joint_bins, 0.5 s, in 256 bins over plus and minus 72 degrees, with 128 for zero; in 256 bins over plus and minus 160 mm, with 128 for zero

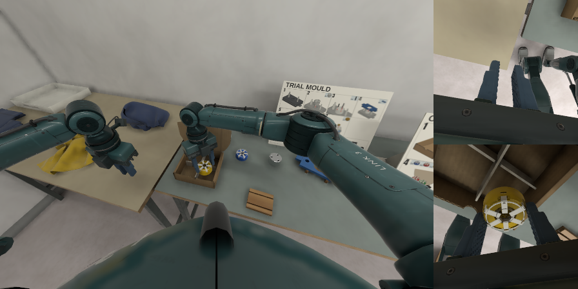R joints 78 -1 -91 69 87 -95 38, 436 45 85, -18 -12 -98, 54 -84 1, 54. L joints 60 67 -62 122 81 -96 38, 373 284 141, 0 0 -100, -24 -97 0, 18. Torso joints 406. Base. Head 0 46. Camera 110 -1 535, 70 0 -72, 0 -100 0

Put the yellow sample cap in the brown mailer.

123 125 125 121 124 132 124 117 128 128 128 128 128 128 128 42 128 128 128 128 128 128
